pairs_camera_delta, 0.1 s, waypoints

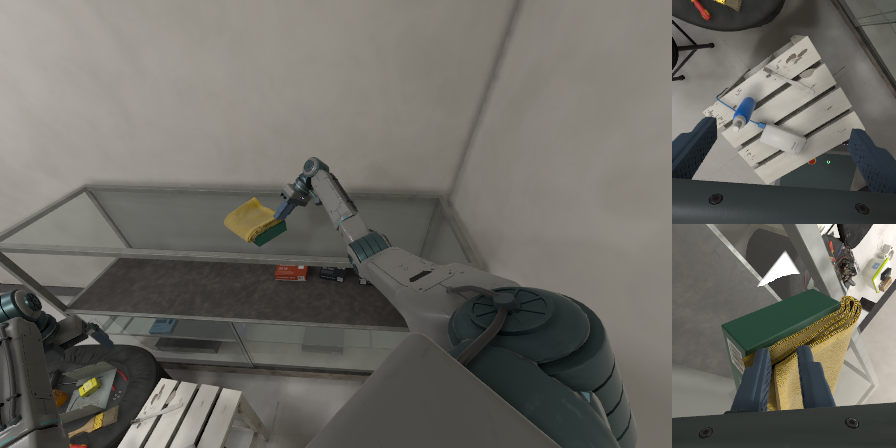R -199 -28 862, -64 73 25, -44 -7 -90, 22. L -626 332 586, 0 78 62, 75 -41 52, 110. Camera 1617, 0 -78 -62

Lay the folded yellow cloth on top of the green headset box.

R: position x=-3 y=-1 z=+1 rotation rx=+0.3 ry=+0.1 rz=-0.1 | L: position x=-1 y=+0 z=+0 rotation rx=+0.1 ry=+0.0 rz=+0.0
